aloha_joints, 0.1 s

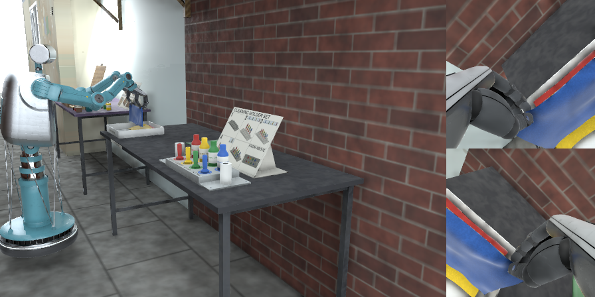R joints 79 0 -30 61 16 -90 26, 697 -93 194, -1 0 -100, 100 0 -1, 1, tips 15 41 123, 20 57 125, 4 55 124. L joints 79 1 -30 62 17 -90 25, 697 105 194, -1 0 -100, -100 1 1, 0, tips 17 -42 122, 22 -58 124, 5 -55 123. Torso joints 247. Base. Camera -190 -2764 532, 48 85 -22, 87 -49 0
[1.381, 0.026, -0.527, 1.086, 0.297, -1.577, 0.442, 0.00, 0.017, -0.042, 0.122, 0.022, -0.058, 0.124, 0.005, -0.055, 0.123, 1.387, -0.006, -0.529, 1.064, 0.271, -1.573, 0.457, 0.01, 0.015, 0.041, 0.123, 0.020, 0.057, 0.125, 0.004, 0.055, 0.124, 0.247, 0.000, 0.000, 0.000]

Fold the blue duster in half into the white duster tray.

[1.335, 0.043, -0.528, 1.131, 0.286, -1.566, 0.456, 0.00, 0.018, -0.060, 0.114, 0.020, -0.043, 0.118, 0.004, -0.051, 0.121, 1.349, -0.003, -0.536, 1.092, 0.260, -1.562, 0.471, 0.00, 0.018, 0.062, 0.114, 0.020, 0.041, 0.118, 0.004, 0.050, 0.122, 0.247, 0.000, 0.000, 0.000]
